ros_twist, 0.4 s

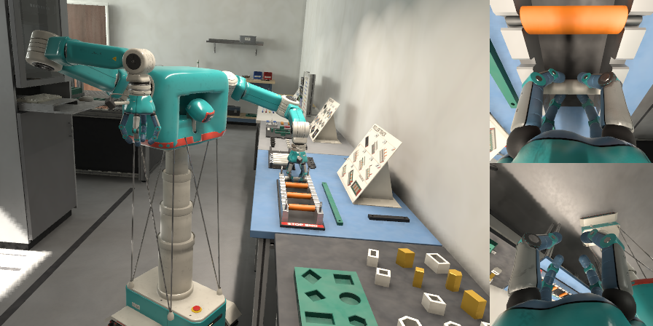R 303 -481 303, 1 -1 -100, -57 82 -1, 42, tips 0 -28 123, 28 0 123, 0 27 123, -28 0 123. L 455 247 48, 1 0 -100, -25 -97 0, 30, tips 0 21 122, 22 0 122, 0 -22 122, -22 0 122. Base. Camera 1125 -1227 559, -51 81 -27, 83 55 6

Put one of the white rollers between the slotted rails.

right_twist: {linear: {x: 0.000, y: 0.000, z: 0.000}, angular: {x: 0.00, y: 0.00, z: 0.00}}
right_gripper: {position: 0.042}
right_thumb: {thumb_x: 0.000, thumb_y: 0.000, thumb_z: 0.000}
right_index: {index_x: 0.000, index_y: 0.000, index_z: 0.000}
right_middle: {middle_x: 0.000, middle_y: 0.000, middle_z: 0.000}
right_ring: {ring_x: 0.000, ring_y: 0.000, ring_z: 0.000}
left_twist: {linear: {x: 0.000, y: 0.000, z: 0.000}, angular: {x: 0.00, y: 0.00, z: 0.00}}
left_gripper: {position: 0.037}
left_thumb: {thumb_x: 0.000, thumb_y: 0.015, thumb_z: 0.003}
left_index: {index_x: 0.018, index_y: 0.000, index_z: 0.003}
left_middle: {middle_x: 0.000, middle_y: -0.018, middle_z: 0.003}
left_ring: {ring_x: -0.020, ring_y: 0.000, ring_z: 0.004}
cmd_vel: {linear: {x: 0.000, y: 0.000}, angular: {z: 0.000}}
